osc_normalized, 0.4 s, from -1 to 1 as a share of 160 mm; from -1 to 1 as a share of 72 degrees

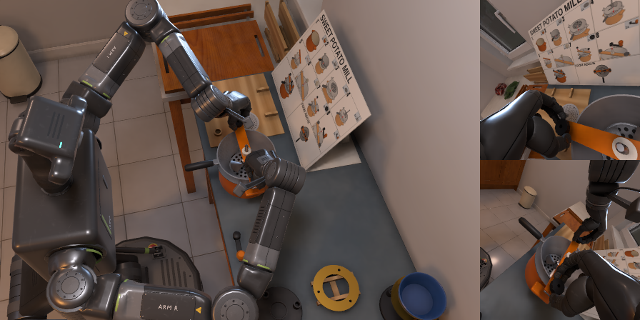R 469 28 154, 0 4 -100, -19 98 4, 24, tips 14 27 124, 23 66 125, 6 65 125, -10 40 65, -21 40 59. L 460 223 154, 2 3 -100, -70 -72 -3, 24, tips 15 -26 124, 23 -66 125, 6 -65 125, -10 -40 65, -21 -39 60. Base. Camera 306 -509 1182, 11 50 -86, 98 -20 1

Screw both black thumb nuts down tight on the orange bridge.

[-0.001, 0.003, -0.003, -0.007, 0.003, -0.567, 0.86, 0.010, 0.044, -0.009, -0.004, -0.037, -0.008, 0.000, -0.031, -0.007, 0.000, 0.000, -0.028, 0.005, 0.007, -0.024, -0.001, -0.001, -0.005, 0.000, -0.001, -0.567, 0.86, 0.003, -0.036, -0.011, -0.005, 0.027, -0.009, 0.000, 0.022, -0.004, 0.000, 0.000, -0.022, 0.006, 0.000, -0.019, 0.000, 0.000, 0.000]
